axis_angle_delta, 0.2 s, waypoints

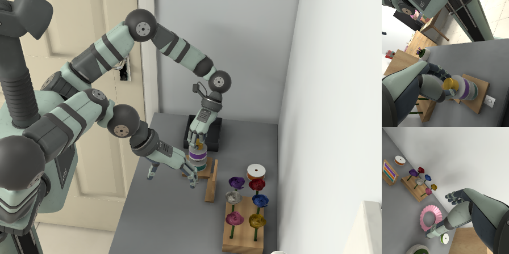R 411 -103 306, 0 0 -100, 100 0 0, 81, tips 13 -10 103, 18 89 104, 3 90 105, -11 90 102. L 466 233 116, 0 0 -100, 51 86 0, 25, tips 11 -20 104, 20 -57 105, 5 -58 105, -8 -34 50. Base. Camera 483 -870 1112, -3 76 -65, 100 4 1

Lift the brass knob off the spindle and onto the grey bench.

right position: 0.0 0.0 0.0; rotation: -0.15 -0.98 -0.14 0.1
left position: -0.2 0.0 0.0; rotation: 0.01 0.00 1.00 49.7; gripper: 1.0; thumb: 0.4 -0.8 -0.1; index: -0.1 0.4 -0.1; middle: 0.0 0.5 -0.1; ring: 0.0 -0.1 -0.2
base: 0.0 0.0 0.0
